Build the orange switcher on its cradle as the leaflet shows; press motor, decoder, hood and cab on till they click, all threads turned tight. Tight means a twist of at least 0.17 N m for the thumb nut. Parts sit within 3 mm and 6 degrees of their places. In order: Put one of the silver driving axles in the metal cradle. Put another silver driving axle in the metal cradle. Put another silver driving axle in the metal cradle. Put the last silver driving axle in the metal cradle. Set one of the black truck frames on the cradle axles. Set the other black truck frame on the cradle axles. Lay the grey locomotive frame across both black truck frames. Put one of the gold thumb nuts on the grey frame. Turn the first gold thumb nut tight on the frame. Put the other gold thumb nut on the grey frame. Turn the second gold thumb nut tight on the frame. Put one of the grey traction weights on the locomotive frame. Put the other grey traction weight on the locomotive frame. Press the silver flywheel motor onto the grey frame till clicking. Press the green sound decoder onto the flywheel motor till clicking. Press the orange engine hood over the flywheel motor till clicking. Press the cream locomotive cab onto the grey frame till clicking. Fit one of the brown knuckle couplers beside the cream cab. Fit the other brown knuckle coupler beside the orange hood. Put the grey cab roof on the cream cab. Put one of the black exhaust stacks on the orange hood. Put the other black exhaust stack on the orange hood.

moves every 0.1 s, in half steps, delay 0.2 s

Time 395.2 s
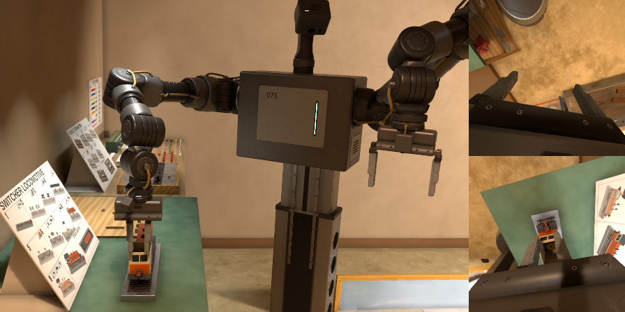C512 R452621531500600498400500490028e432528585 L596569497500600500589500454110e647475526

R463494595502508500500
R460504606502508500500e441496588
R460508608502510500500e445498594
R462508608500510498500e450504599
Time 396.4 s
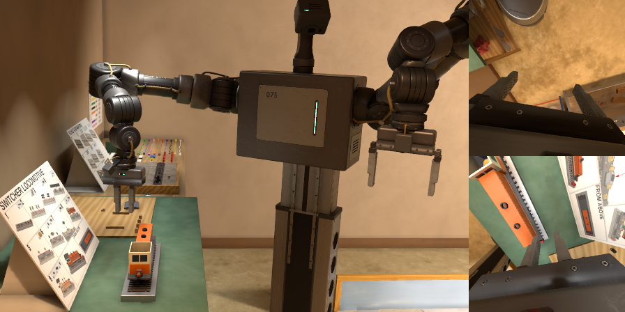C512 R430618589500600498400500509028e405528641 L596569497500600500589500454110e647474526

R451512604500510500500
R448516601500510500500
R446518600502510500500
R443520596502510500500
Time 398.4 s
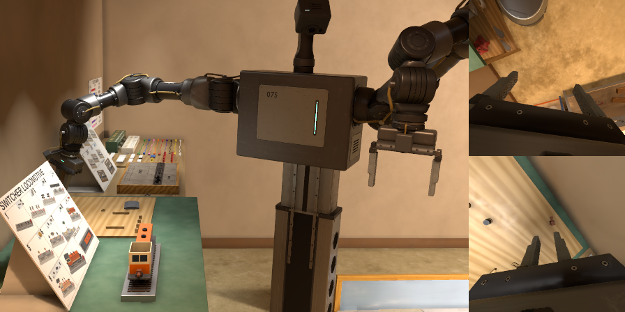C512 R353628671470594513413467537028e417538697 L597569497500600500589500454110e647474526

R492546500
R499534496
R501522496
R501512498
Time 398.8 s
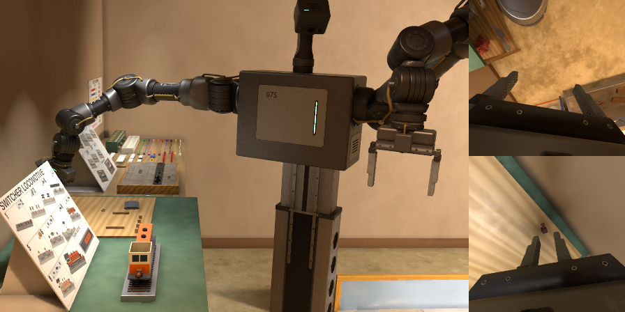C512 R347637674469594514414466537028e414540691 L596569497500600500589500454110e647474526

hold
R500502500
hold
hold
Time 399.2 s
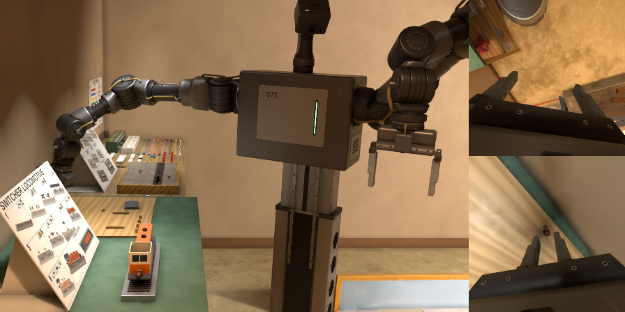C512 R347641673469594514414466537028e413540689 L596569497500600500589500454110e647474526

hold
R497512503
R493526506
R491534506
R488532503
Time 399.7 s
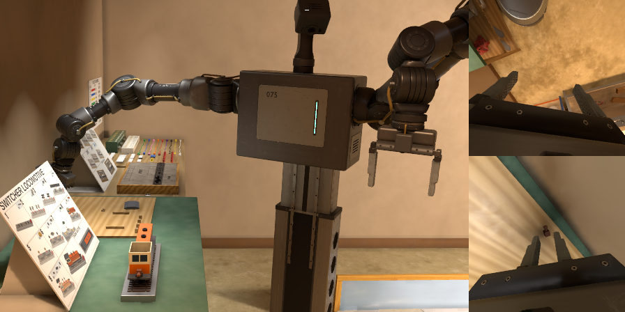C512 R347642674469594514414466537028e412541687 L596569497500600500589500454110e647474526

R492526502
R496516501
R499506502
hold
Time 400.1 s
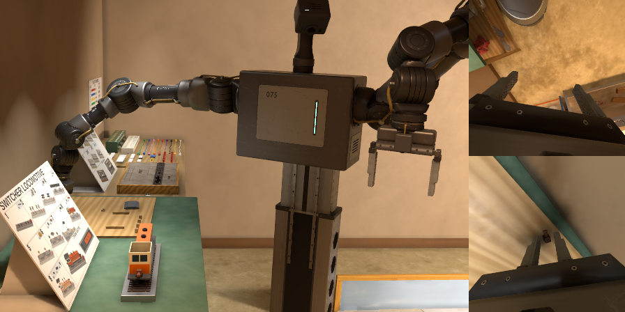C512 R345648675469594514414466537028e411543684 L596569497500600500589500454110e647474526

hold
R500498500500500500472
hold
hold
R502500500
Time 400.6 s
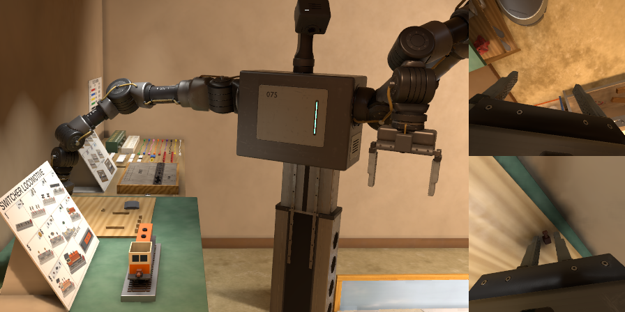C512 R344649675469594514414466537028e411543683 L596569497500600500589500454110e647474526

hold
hold
hold
hold
hold
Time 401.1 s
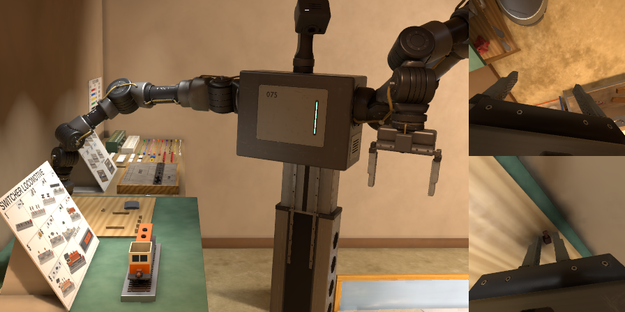C512 R345649675469594514414466537017e411543683 L596569497500600500589500454110e647474526

hold
hold
hold
hold
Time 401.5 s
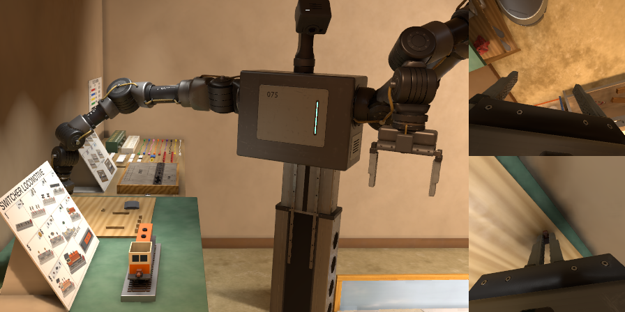C512 R345648675469594514414466537011e411543683 L597569497500600500589500454110e647474526

R498496500
R500486498500502500500
R507472494500508500500
R521462487500516500500
R541462474500528500500
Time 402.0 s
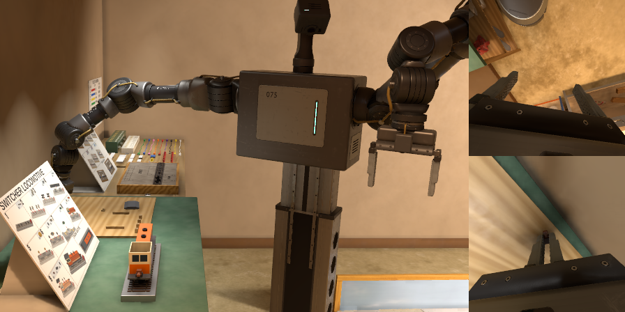C512 R345646674469594514414466539011e411542685 L596569497500600500589500454110e647474526

R558468459497540497500
R574478447488552484500
R584484439477560473500
R590488431467562467500
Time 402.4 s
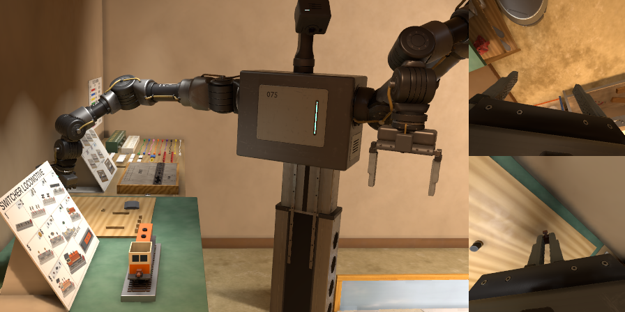C512 R354640668474595518424468556011e412540687 L597569497500600500589500454110e647474526

R592486428461562468500
R589484433472562480500
R585482436487562491500
R583484437497562497500
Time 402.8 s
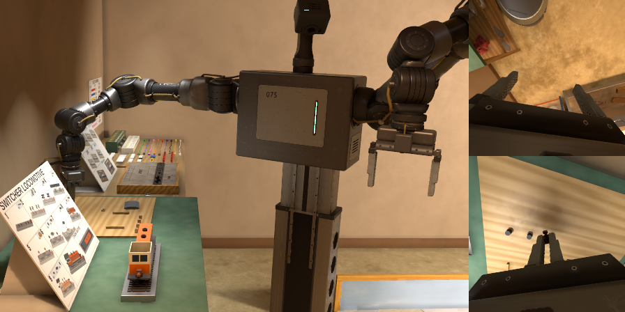C512 R371637655498600502452497588011e412539689 L596569497500600500589500454110e647474526

R583484437500562498500
R583484437500562498500
R581484437500562498500
R581486437500562500500
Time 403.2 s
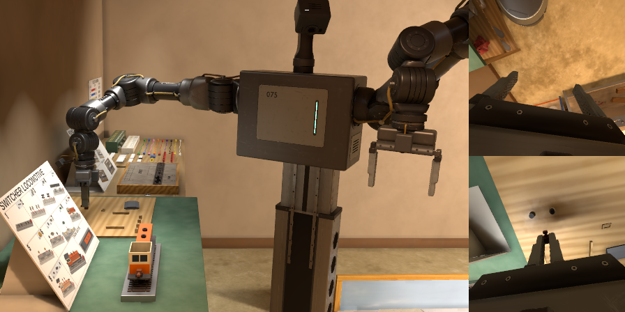C512 R388633642500600500493500600011e413538691 L596569497500600500589500454110e647474526

R582486439500562500500
R581484437500562498500
R581484437500562498500e481498445 Le500502500
R581484437500564498500
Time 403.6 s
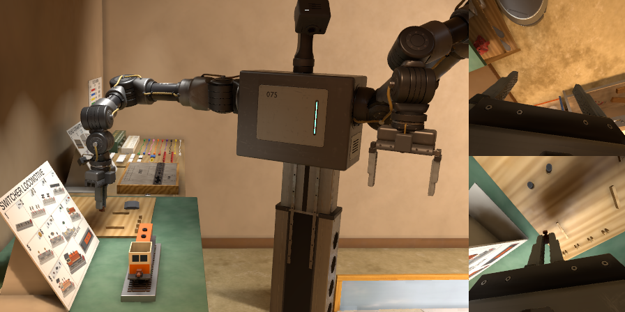C512 R404630630499600500536500593011e411539686 L596569497500600500589500454110e647474526

R580482439500564500500
R582484441501562498500
R582484439501562498500
R580486438500562498500e487482396 Le500500500
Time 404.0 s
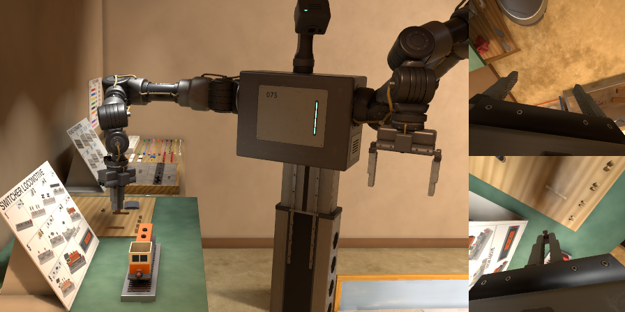C512 R421627617499600500572501569011e407538674 L596569497500600500589500454110e647475526

R578486440500560498500e492466391 Le500500500
R569488446500554500500e497468396
R561494456500546500500e504478406
R547500466500536498500e507478426
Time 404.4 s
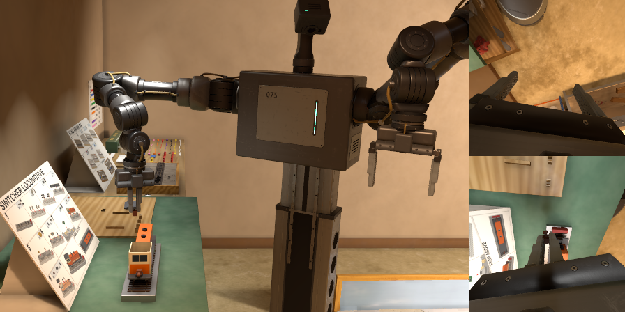C512 R438624603500600500595500530011e405533648 L596569497500600500589500454110e647475526

R529504476500526498500
R515504486500516498500
R509506494
R504504499500502500500
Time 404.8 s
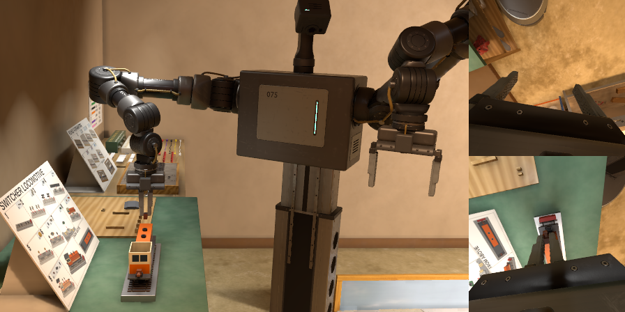C512 R445624598500600500599500512011e406531638 L596569497500600500589500454110e647474526

R502504500
hold
hold
hold
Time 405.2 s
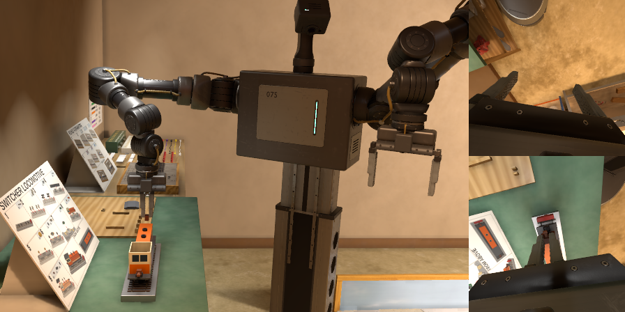C512 R446625598500600500600500510011e406531636 L596569497500600500589500454110e647474526

R500514500
R500530500
R498542499
R500544498
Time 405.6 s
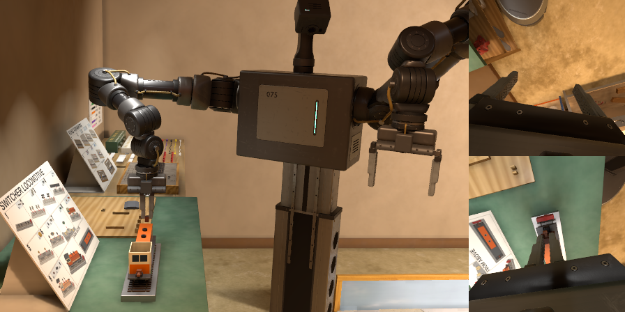C512 R446627598500600500600500510011e406532635 L596569497500600500589500454110e647474526

R500538498
R500528500
R500518500
R500512502
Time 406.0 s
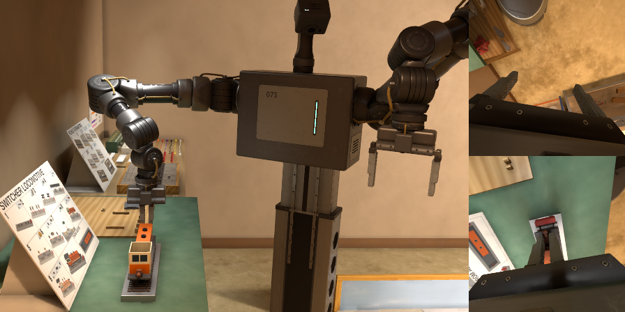C512 R446635597500600500600500510011e406538634 L596569497500600500589500454110e647474526

R500508500
R500506500
hold
hold
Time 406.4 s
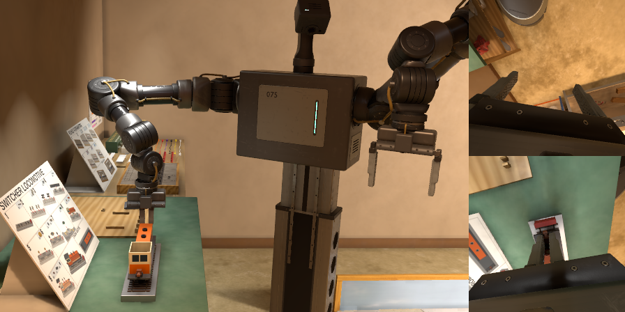C512 R446638597500600500599500510011e406540634 L596569497500600500589500454110e647474526

R500500500500502500511
hold
R500500500500500500500
hold
hold
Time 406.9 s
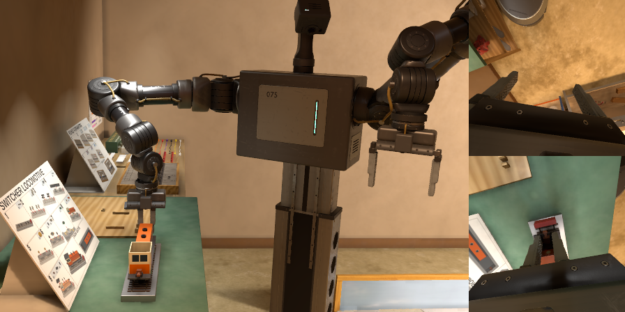C512 R446638597500600500600500509022e406540634 L596569497500600500589500454110e647474526

hold
R500490500
R500478502500500500540
R498462507500500500540
R494452516500500500540
R484454537500500500540e494466551
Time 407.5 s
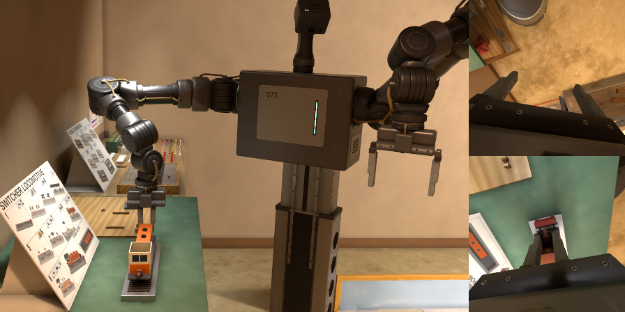C512 R446636597500600500600500510022e406539634 L596569497500600500589500454110e647474526

R475466559500498500528e493476580
R464486583500496500500
R458502599
R454510606500498500500
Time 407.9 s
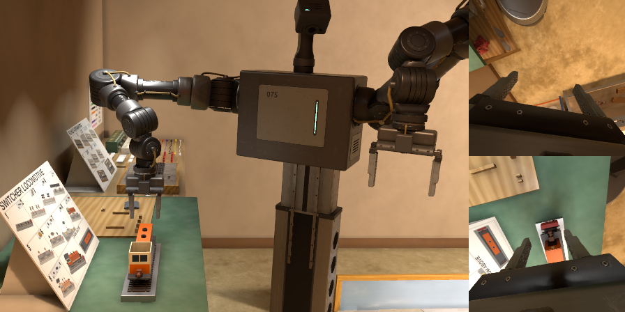C512 R443627604500600500600500510073e405533644 L597569497500600500589500454110e647474526

R457514609500496500500
R459516611
R461516610502496501500
R463514610
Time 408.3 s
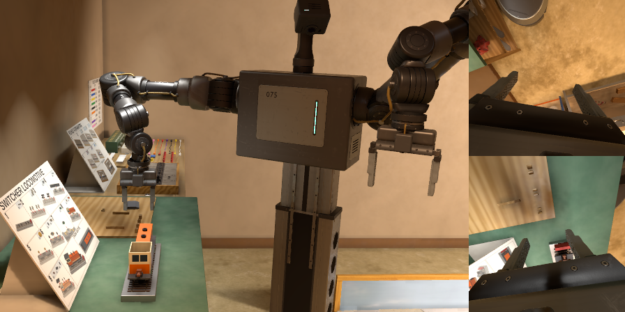C512 R434628625501600499599499512073e408537674 L596569497500600500589500454110e647474526

R463514612500498500500e569498625
R464514616500498500500e576482617
R464514616500496502500e578480600
R468514613500496502500e580490592
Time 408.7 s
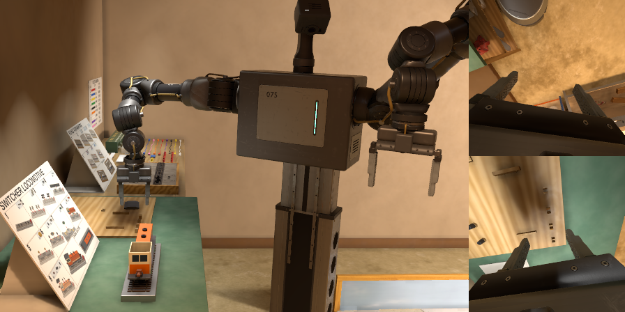C512 R427632647501600500599499514073e420540703 L596569497500600500589500454110e647475526

R470514614e579490580
R472514612500498500500e574492568
R475514611500498500500e567494556
R477516602500498502500e558496544
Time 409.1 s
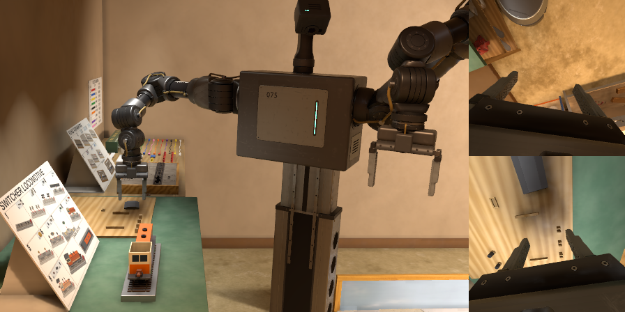C512 R420634670500600500599500517073e436537721 L596569497500600500589500454110e647475526

R480518589500498502500e545498532
R485518567
R490516546
R494512526
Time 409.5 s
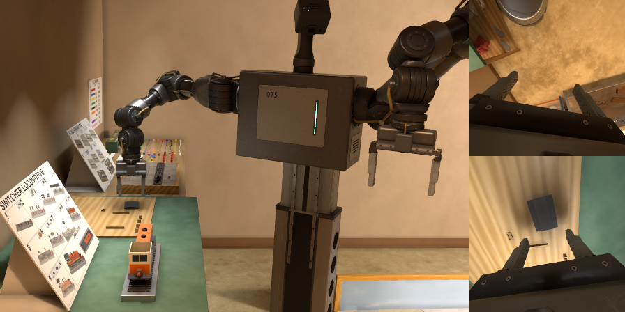C512 R415638691500600500598500518073e448536731 L596569497500600500589500454110e647474526

R497508513
R499506504
hold
hold
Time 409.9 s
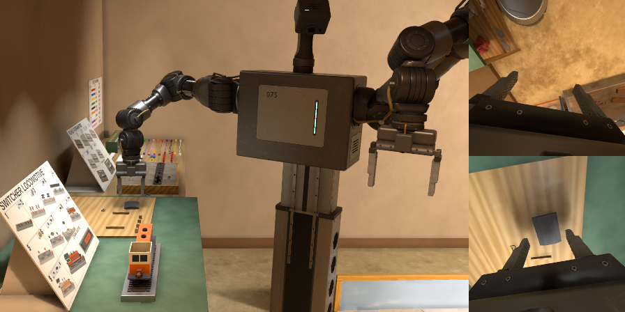C512 R414640698500600500598500518073e451536732 L596569497500600500589500454110e647474526

hold
hold
R502516500
R502534500
R502544500
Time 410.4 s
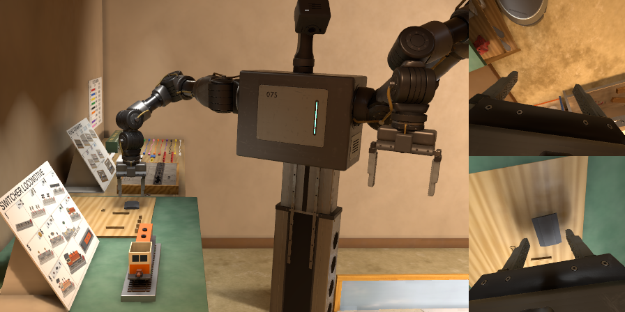C512 R414641698500600500598500518073e450536732 L596569497500600500589500454110e647474526

R500542500500498500500
R500530500e495524495
R502518500e497518497
R502508500
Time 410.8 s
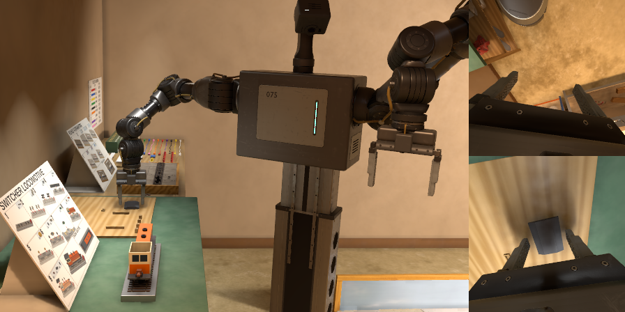C512 R414649698500600500598500519073e448540730 L596569497500600500589500454110e647474526

hold
hold
R500500500500500500472
hold
hold
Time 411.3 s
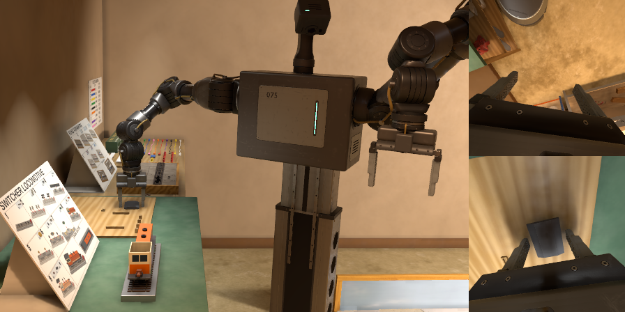C512 R414651698500600500598500519073e448542730 L596569497500600500589500454110e647475526

hold
hold
hold
hold
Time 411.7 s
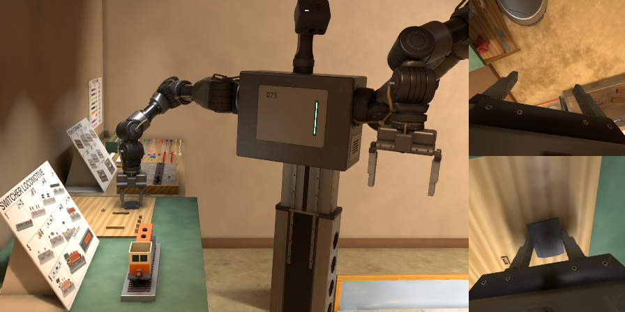C512 R414651698500600500598500519055e448542730 L596569497500600500589500454110e647475526

hold
R500490500
R501480496
R504468485
R510464467
R514464441500502500500
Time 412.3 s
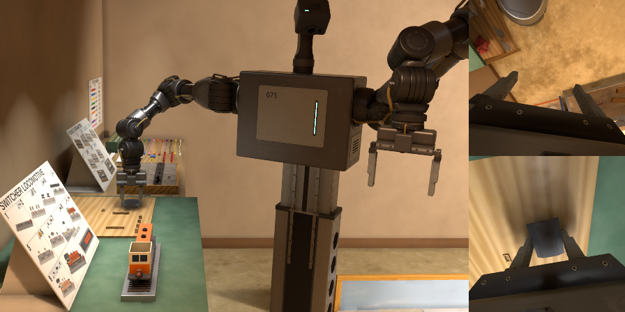C512 R414649697500600500598500519055e448541731 L596569497500600500589500454110e647475526

R520468419
R523474400e453504466
R525478391500502498500e439508451
R527478389e432510440
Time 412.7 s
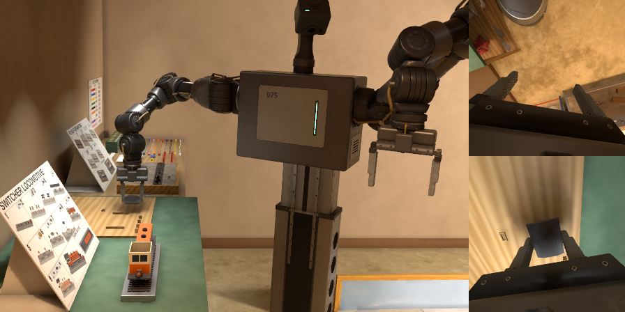C512 R417642685500600500598500518055e445538728 L596569497500600500589500454110e647475526

R529478390500502500500
R527478389500502500500
R528478388
R527478389500502498500
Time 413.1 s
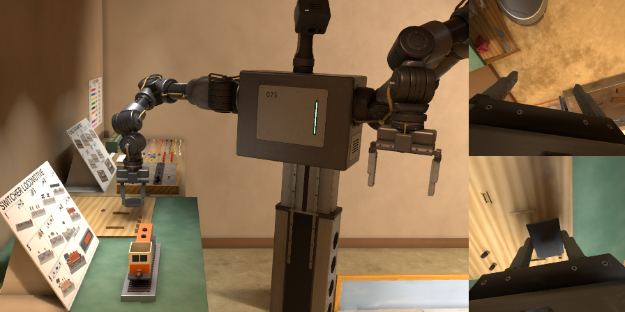C512 R423637662500600500599500517055e432540717 L596569497500600500589500454110e647474526

R528478388
R527478389500502500500
R528478388500502500500
R528478388
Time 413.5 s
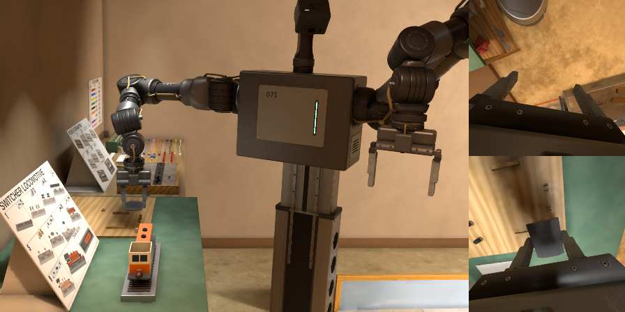C512 R429632637500600500599500515055e413539690 L596569497500600500589500454110e647474526

R527478391500502500500
R527478389e475484364 Le498500500
R527480391500502500500e484480366
R528478388e495470368
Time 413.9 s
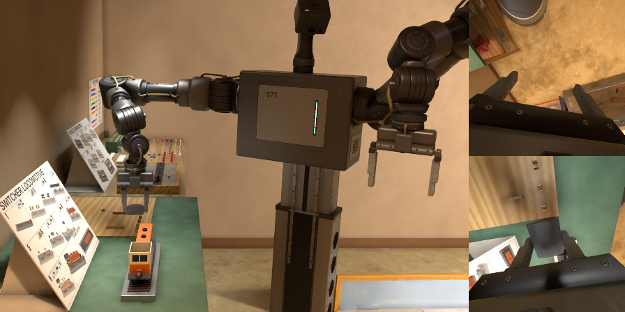C512 R433628617500600500599500514055e406539669 L596569497500600500589500454110e647474526

R529478390e504464373
R527478389498502500500e514464379
R527478391e522478388
R527478391500502498500e529476392
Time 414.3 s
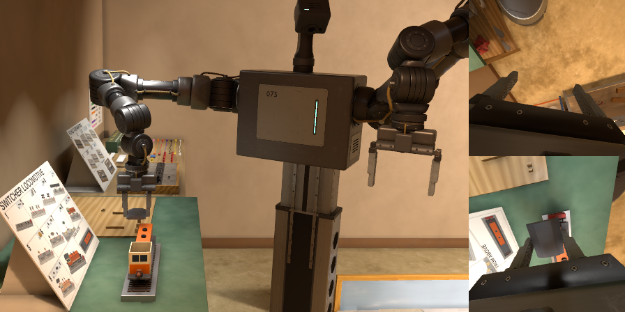C512 R439624595500600500599500513055e405533642 L596569497500600500589500454110e647474526

R529478390e538466392
R527478389500502500500e541464397
R527476389
R527480393498502500500
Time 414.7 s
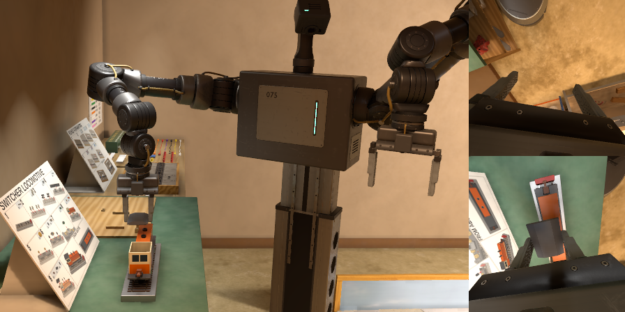C512 R444620572501600501599499512055e410527619 L596569497500600500589500454110e647474526

R527484399
R522498414
R516512430
R510526454
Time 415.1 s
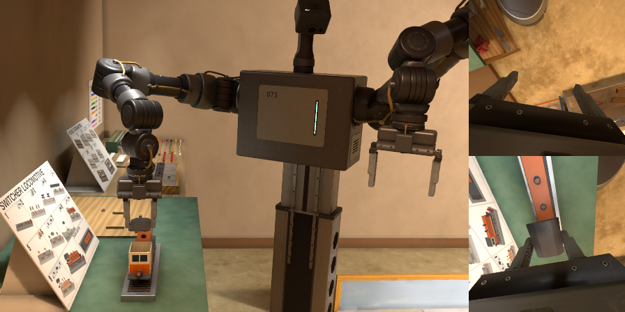C512 R450616551500600500599500511055e420524601 L596569497500600500589500454110e647474526

R506532474
R502528491
R500518498
R498510500
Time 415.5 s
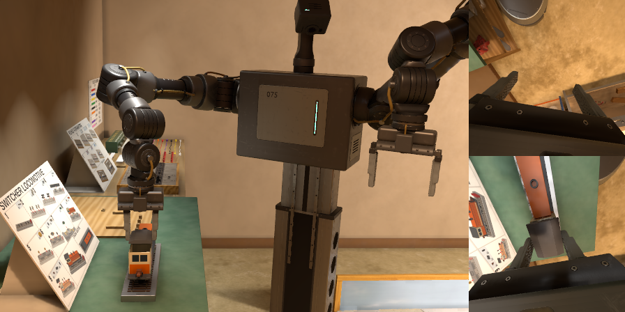C512 R452622542500600500599500511055e426528591 L596569497500600500589500454110e647474526

R500506500
hold
hold
hold
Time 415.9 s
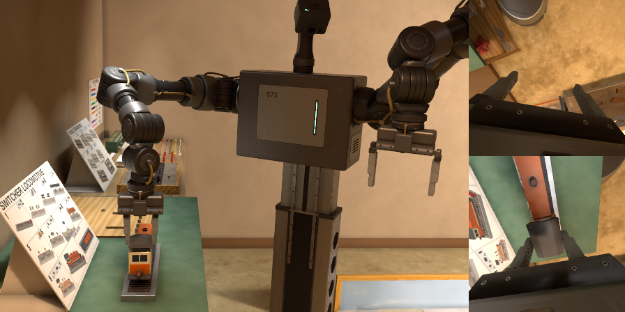C512 R452624542500600500599500511055e426529591 L596569497500600500589500454110e647474526

R499506502e503496497
R499512502
R500514502
R500512500
R500510500
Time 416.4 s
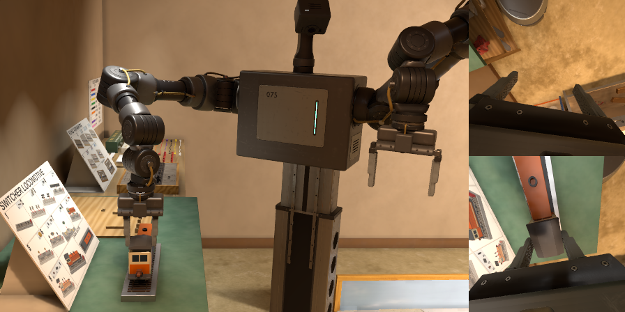C512 R452625542500600500599500511055e426529591 L596569497500600500589500454110e647474526

R500508500
hold
hold
R500502500
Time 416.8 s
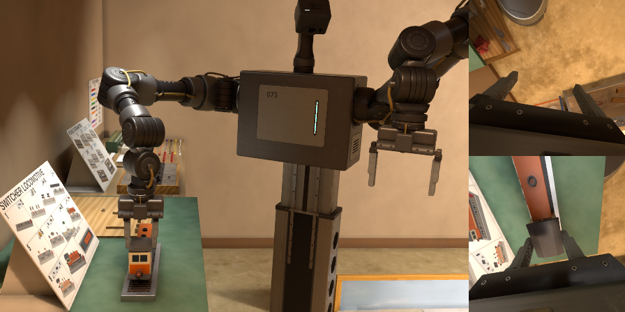C512 R452626542500600500599500511055e426530591 L597569497500600500589500454110e647474526

R500498500
R500490500
R500484500
R500484500
R500490502
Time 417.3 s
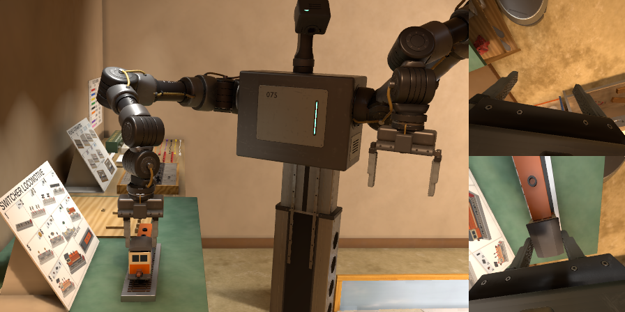C512 R452625542500600500599500511055e426529591 L596569497500600500589500454110e647474526

hold
R500500500
R500502500
R500504500
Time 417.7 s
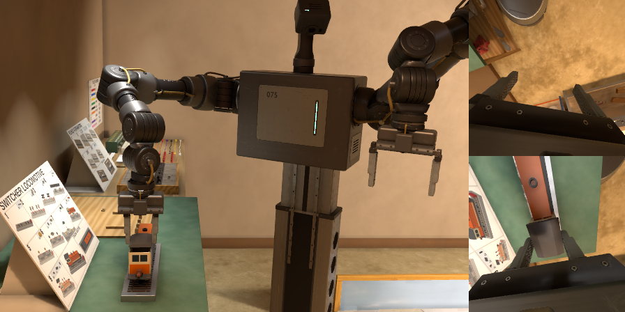C512 R452623542500600500599500511055e426528591 L596569497500600500589500454110e647474526

hold
hold
hold
R500506498
R499512496500502502500
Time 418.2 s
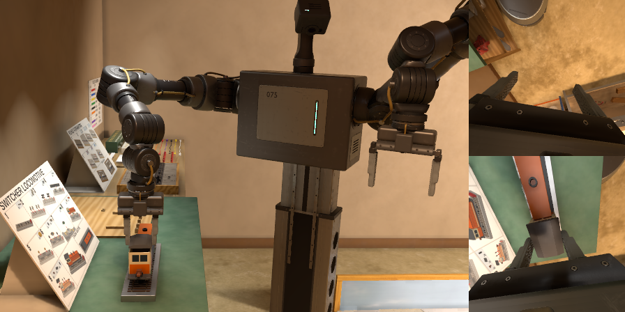C512 R452624542500600500599500511055e426529591 L596569497500600500589500454110e647474526

R500514498
R500512500500502500500
R500508500
R500510500
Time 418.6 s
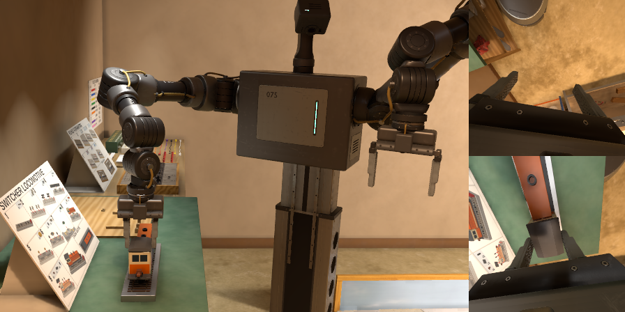C512 R451626542500600500600500510055e427530590 L596569497500600500589500454110e647474526

hold
hold
hold
R500504502
R500498502
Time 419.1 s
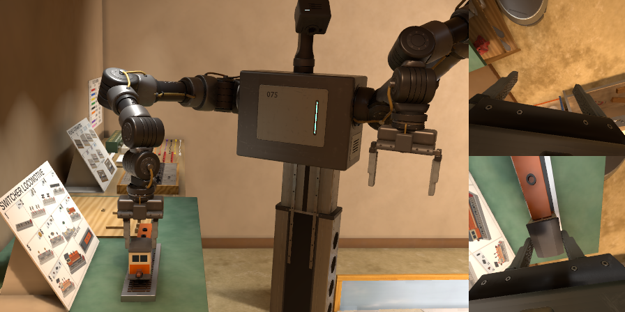C512 R452626542500600499600500509055e426530591 L597569497500600500589500454110e647474526

R500492502
R500486500
R500484500
R500488500
hold
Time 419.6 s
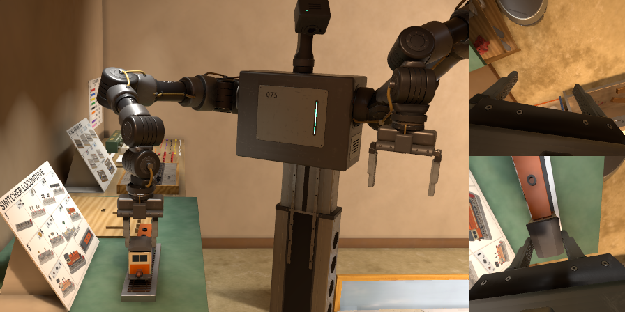C512 R451625542500600500600500509055e426529591 L596569497500600500589500454110e647474526

R500502500
hold
hold
R500502500
